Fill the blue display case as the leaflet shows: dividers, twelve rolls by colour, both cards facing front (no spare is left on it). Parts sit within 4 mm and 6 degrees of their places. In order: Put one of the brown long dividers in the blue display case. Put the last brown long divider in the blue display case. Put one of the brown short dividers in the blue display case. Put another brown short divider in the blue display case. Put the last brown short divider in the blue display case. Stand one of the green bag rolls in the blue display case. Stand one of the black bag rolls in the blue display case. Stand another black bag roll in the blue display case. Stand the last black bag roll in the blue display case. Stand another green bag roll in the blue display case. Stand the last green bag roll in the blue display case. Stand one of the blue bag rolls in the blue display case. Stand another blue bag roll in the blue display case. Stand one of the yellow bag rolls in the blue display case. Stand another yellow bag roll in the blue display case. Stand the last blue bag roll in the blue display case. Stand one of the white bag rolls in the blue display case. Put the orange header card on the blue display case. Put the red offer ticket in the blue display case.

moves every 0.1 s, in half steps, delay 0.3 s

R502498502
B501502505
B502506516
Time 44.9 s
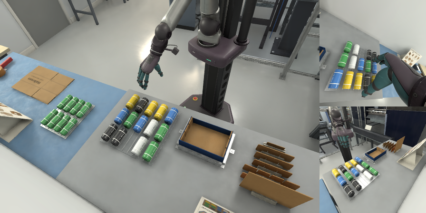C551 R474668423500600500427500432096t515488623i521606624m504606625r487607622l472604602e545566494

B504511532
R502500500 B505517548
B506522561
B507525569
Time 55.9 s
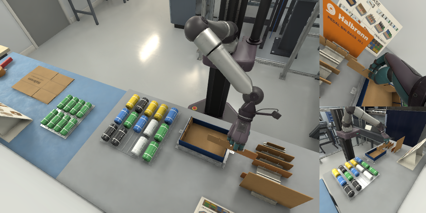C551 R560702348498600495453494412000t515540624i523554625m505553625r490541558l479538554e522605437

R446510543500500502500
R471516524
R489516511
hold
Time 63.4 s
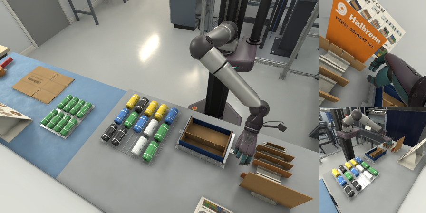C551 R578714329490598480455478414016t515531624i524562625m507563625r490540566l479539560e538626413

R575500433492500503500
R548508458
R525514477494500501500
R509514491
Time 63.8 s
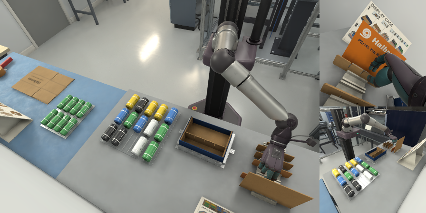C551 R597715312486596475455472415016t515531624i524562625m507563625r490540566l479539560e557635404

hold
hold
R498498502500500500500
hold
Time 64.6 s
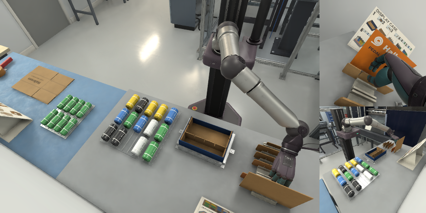C551 R601717307485595473455469416016t515531624i524562625m507563625r490540566l479539560e562638403

R498532502
R497518504
hold
hold
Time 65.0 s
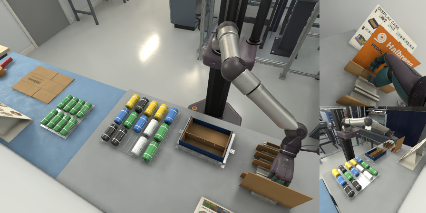C551 R601722307485595473455469416016t515531624i524562625m507563625r490540566l479539560e563641402

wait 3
R498498502
hold
hold
Rt500504500i500495500m500495500
hold
Rt500504500i500495500m500495500
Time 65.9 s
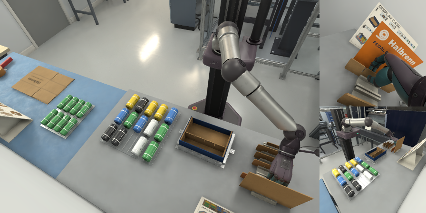C551 R601724307485595473455469416016t515531624i524562625m507563625r490540566l479539560e563642402

Rt500504500i500495500m500494500
Rt500504500i500495500m500495500
Rt500504500i500495500m500494500
Rt500504500i500495500m500499500
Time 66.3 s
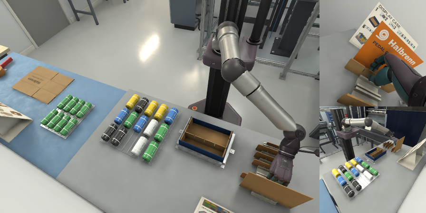C551 R601724307485595473455469416006t515536624i524557625m507557626r490540566l479539560e563642402

Rt500501500i500499500m499498499
R499498504t500507497i499496498m499496497r500500499l500501499
Rt501513495i498493497m499492496r500500497l501500497
Rt502516493i498491496m499491495
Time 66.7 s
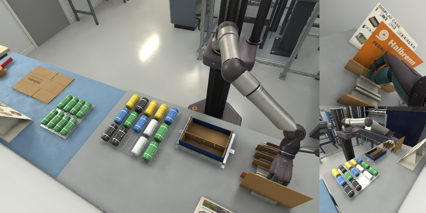C551 R601723307485595473455469416001t515538625i524554626m507554626r490540566l479539560e563642402

Rr500500497l501500497
Rr500500497l501500497
Rm500491496
Rr500500497l500500498
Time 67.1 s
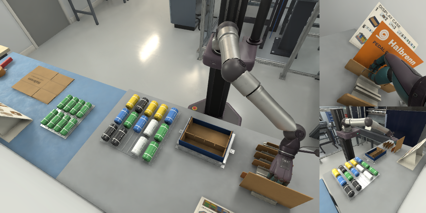C551 R601724307485595473455469416000t515540623i524553625m506553625r491540563l479539556e563642402

Ri497491496r499500497l500500498
hold
hold
Rt501515495r500501498l501499501
hold
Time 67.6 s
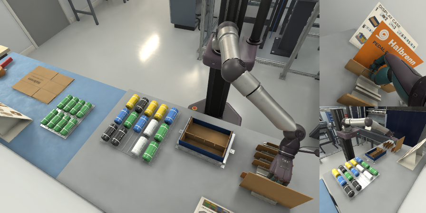C551 R601724307485595473455469416000t515540623i524553625m507553625r490540558l479539553e563642402

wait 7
R499478504
R497458506
R492440517
R480436532502500498500
R462432558e436438526
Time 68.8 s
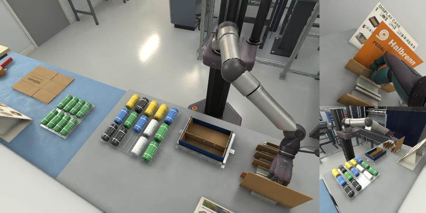C551 R601722307485595473455469416000t515540624i524553625m507553626r490541557l479538554e562640402

R443426581504500499500e416424539
R426430605504500499500e402414556
R414442618504500497500e398416567
R405462625506502497500e401424576
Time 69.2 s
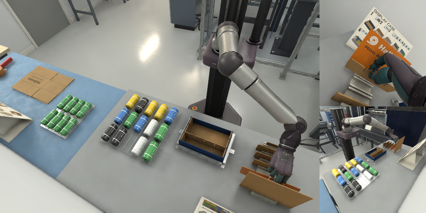C551 R598712313486595474455470416000t515540624i523553625m507553625r490541557l479538554e553630406

R401476624e402434582
R399490624506500499500e410442585
R397498624506500499500e413448591
R395502623506500497500e418452598
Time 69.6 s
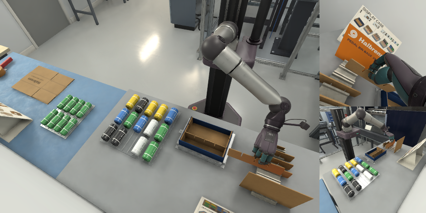C551 R583702333487596476454473416000t515540624i523553625m507553625r490541557l479538554e536616419

R395504623e426456605
R400502618504500497500e433458608
R407502611504500499500e445462608
R421500592504500499500e457468595
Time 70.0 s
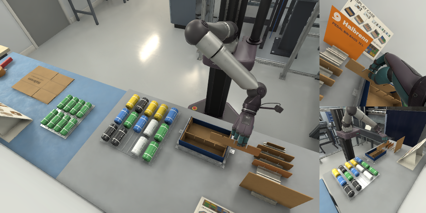C551 R566702353489597478454476415000t515540624i523553625m507553625r490541557l479538554e522607435

R438502574e470476577
R461510547e480492546
R478516525502500500500e485506518
R492516511
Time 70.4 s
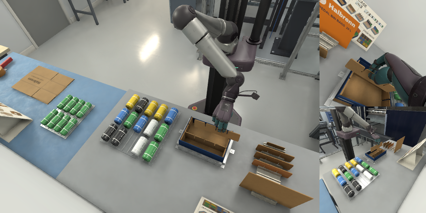C551 R551702371490597480454478414000t515540624i523553625m507553625r490541557l479538554e513601452

hold
hold
hold
hold
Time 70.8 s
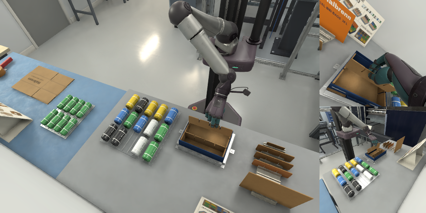C551 R547705376490598481454479414000t515540624i523553625m507553625r490541557l479538554e512602454

hold
hold
R500500500
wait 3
R502504500502500500500
R500510498506500501500
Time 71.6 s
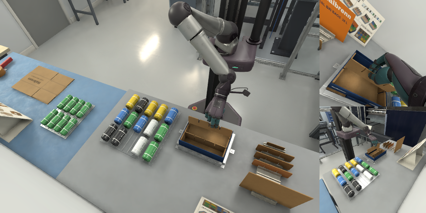C551 R547705375490598481454479414000t515540624i523553625m507553625r490541557l479538554e512603454

R501514494508500501500
R501514494508500501500
R501510496506500501500
R500504500
hold
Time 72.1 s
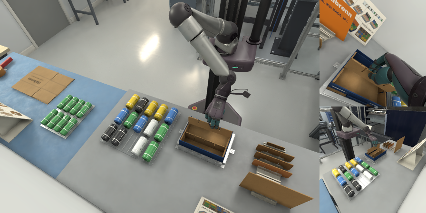C551 R547707375489598484454481413000t515540624i523553625m507553625r490541557l479538554e512603452

hold
R499500504
R499502504
R499504504498500498500
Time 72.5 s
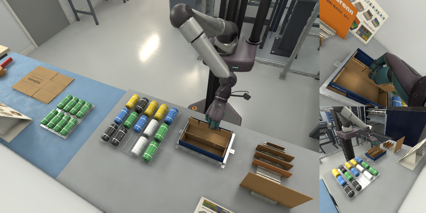C551 R547708374489598486454483413000t515540624i523553625m507553625r490541557l479538554e513603451

R500504502
R500504502
R500504502
R500506502
R500508502
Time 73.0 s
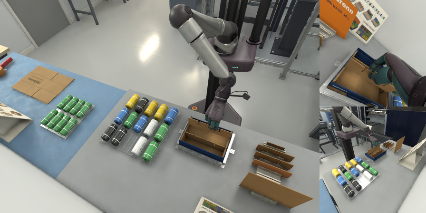C551 R547709375490598486454483413000t515540624i523553625m507553625r490541557l479538554e512604451

R500508502502500502500
R502508500
hold
hold
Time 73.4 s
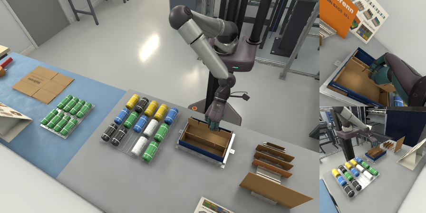C551 R546710375490598486454483413000t515540624i523553625m506553625r490541557l479538554e512605450

hold
hold
R499492504499498496500
R497486504495498493500
R497482504495498491500
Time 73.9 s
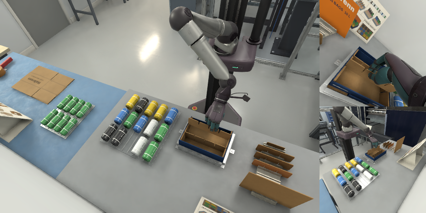C551 R547711374489598487454483413000t515540624i523553625m506553625r490541557l479538554e512605449

R500482502495498491500
hold
R500492502498500498500
hold
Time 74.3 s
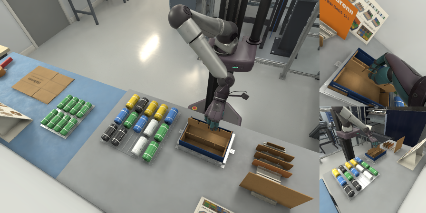C551 R547708375493599484454483413000t515540624i523553625m506553625r490541557l479538554e511604453

hold
hold
R502500500503500504500
R502502500505500507500
R502504500
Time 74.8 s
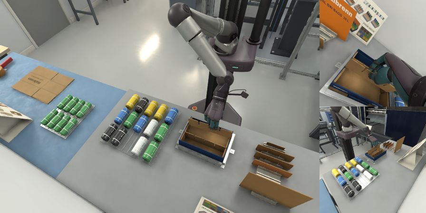C551 R547708375494599484454483413000t515540624i523553625m506553625r490541557l479538554e511603454

R500506502
R500506502
R500506502e492512497
R500506502
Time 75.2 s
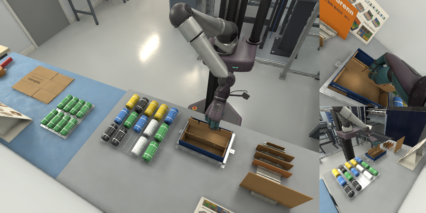C551 R547708374491599486454484413000t515540624i523553625m506553625r490541557l479538554e512603452

R500506502500500502500
R500506502
R502508502502500502500
hold
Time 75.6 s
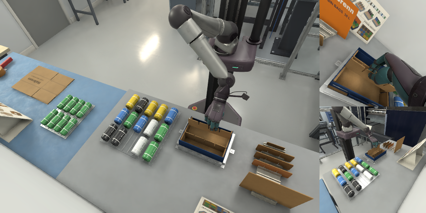C551 R546710374491599486454484413000t515540624i523553625m506553625r490541557l479538554e511605451

hold
hold
hold
R500516502500500502500
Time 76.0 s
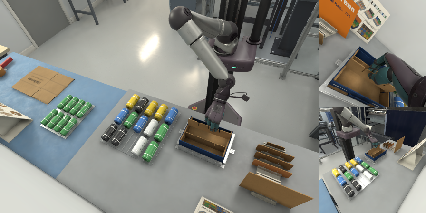C551 R547711374490599487455484412000t515540624i523553625m506553625r490541557l479538554e512605450

R500534500
R502550500
R502552500e486552472
R500546502
R499536504
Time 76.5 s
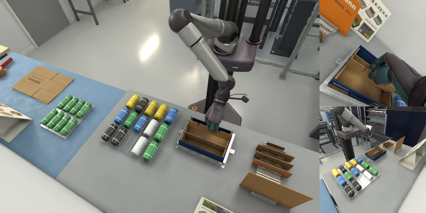C551 R547715374490599487455484412000t515540624i523553625m506553625r490541557l479538554e511609447

R499520504
hold
hold
hold
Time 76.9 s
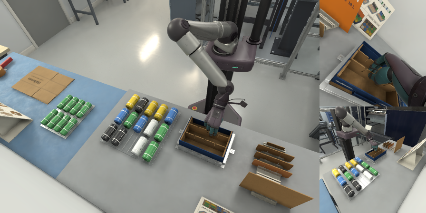C551 R546722374489599487455484412000t515540624i523553625m506553625r490541557l479538554e509616444

Rt501508497i499496498m500496498l500500501
Rt500499500i500499500m500499500l500500501
Rt500498500i500502500m500502500l501500500
Rt500496500i500504500m500504500l501500500
Rt500493500i501509500m500510500r500500502l500500501
Rt500492500i500508500m500509500r500500504l500500503
Rt500496500m500506500r500499503
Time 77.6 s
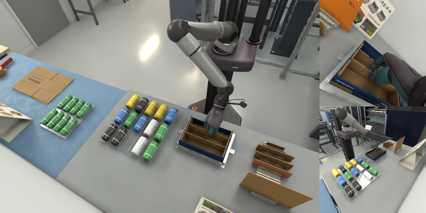C551 R547722374489599487455484412003t515537624i524555625m507555626r490541557l479538554e509616444

Rr499501504
R500490502r500500504l500500502
R500474502m500499500
R506462497r500500502
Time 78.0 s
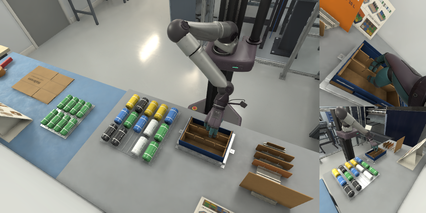C551 R547722374489599487455484412017t515531624i524562625m507563626r490540561l479538557e509616444

R520460487502500498500r500500502l500501501
R543466467504502497500e529482476
R572470445507502495500e543494449
R595476426507502495500l500500501e554508426
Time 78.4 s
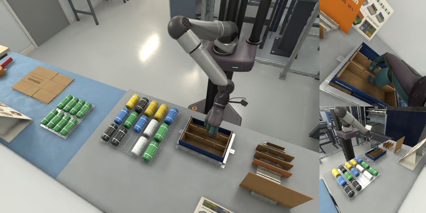C551 R547718374490599487455484412016t515531624i524563625m507562626r490541565l479538558e511611445

R613484412507500495500e566520410
R619494407507500493500e573532405
R622500403507500493500e579542406
R620502403509502493500e585548410
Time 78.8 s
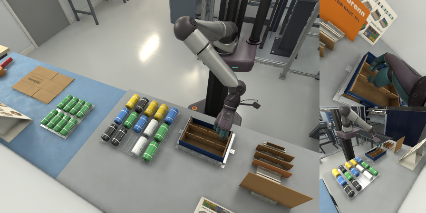C551 R561714363492599491453489412016t515531624i524563625m507562626r490541566l478539559e519612434

R620504403507500493500e590552415
R619502407507500495500e593552424
R615500412505500495500e594550434
R601500425505500495500e588548445
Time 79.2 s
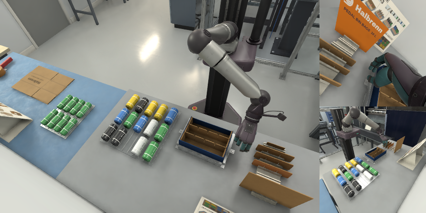C551 R582714346496600497452495412016t515531624i524563625m507562626r490541566l478539560e533619419

R581500438e574540459
R558506457
R534512474
R515516490
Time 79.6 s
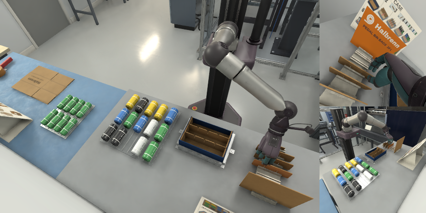C551 R600715332499600500452500412016t515531624i524563625m507562626r490541566l478539560e548627409

R504510499
R500504502
hold
hold
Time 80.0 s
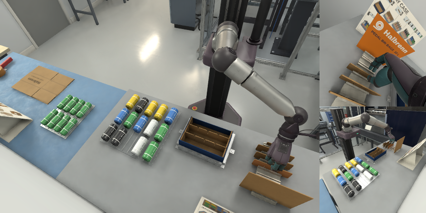C551 R605717328499600500453500412016t515531624i524563625m507562626r490541566l478539560e553630406

hold
R498512502
R498526502
R498534502
R500530502500500498500
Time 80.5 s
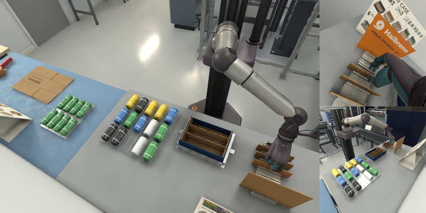C551 R605717328500600500453500412016t515531624i524563625m507562626r490541566l478539560e553631406

R499518504
hold
hold
hold
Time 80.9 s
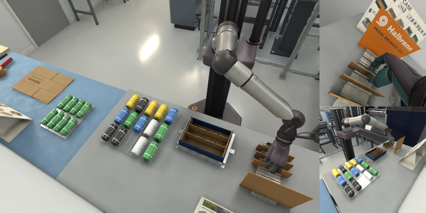C551 R605723328500600500453500412016t515531624i524563625m507562626r490541566l478539560e553634405

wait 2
Rt500504500i500496500m500494500
hold
Rt500504500i500496500m500494499
Rt500504500i500495500m500494499
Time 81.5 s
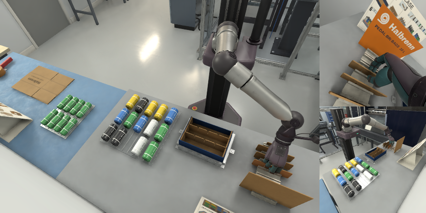C551 R605724328500600500452500412015t515532624i524562625m507561626r490541566l478539560e553634405

Rm500495500
Rt500504500i500495500m500495500
Rt499500500i500495500m499500500
Rt500501500i500499500m499499500
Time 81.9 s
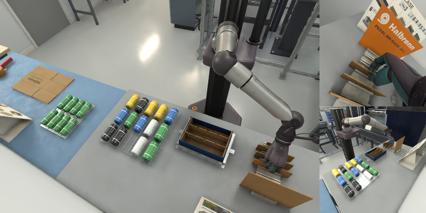C551 R605724328500600500452500412003t515536624i524556625m507553625r490541566l478539560e553634405

Rt501510496i499497498m499494497r500500499l501501499
Rt502520492i498493496m499490495r500500497l501501497
Rt503525489i497490495m499487493
Rt503523490r500500497
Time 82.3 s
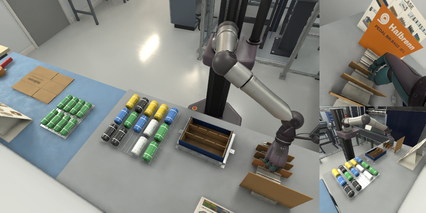C551 R605723328500600500453500412001t515537624i524553625m506552626r490541566l478539559e553634405

Rm499487493r500500497l501500498
Rl501500498
Rr500500497l500500498
Rr500500497l500500498
hold
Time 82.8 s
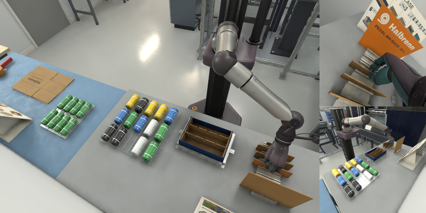C551 R605724328500600500453500412000t515540623i522552624m507552625r490541561l479540555e553634405

Rt502522491r500501497l500501498
hold
hold
Rr499501499l500501499
hold
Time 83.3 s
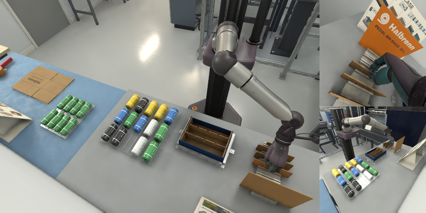C551 R605724328500600500453500412000t515540624i522552624m507552625r490541557l479541552e553634405

hold
Rr500501499l501498502
hold
hold
Rl502498501
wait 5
R497476504
R495456505500506500500
R480438512498526500500
R461436523496550497500
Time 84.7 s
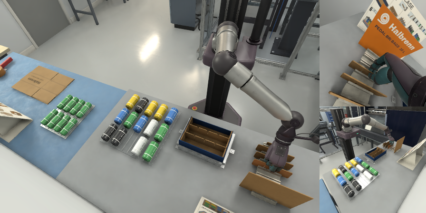C551 R605724328500600500453500412000t515540624i522552624m507552625r490543556l480538554e553634405

R430434543494574497500e482464516
R401430564492588497500e467456524
R380436583494594501500
R373442594496596503500
